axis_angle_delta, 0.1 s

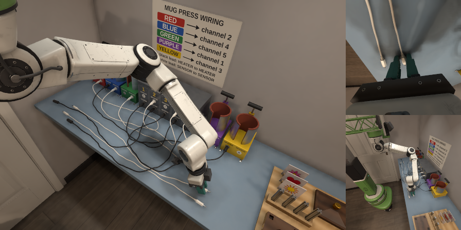R 617 -391 16, 8 -33 -94, 97 24 0, 20. Base. Camera 228 -443 736, 63 36 -69, 55 -83 8

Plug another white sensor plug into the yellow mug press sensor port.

position: 0.0 0.0 0.0; rotation: -0.01 0.10 -0.99 0.2; gripper: 0.0
base: 0.0 0.0 0.0
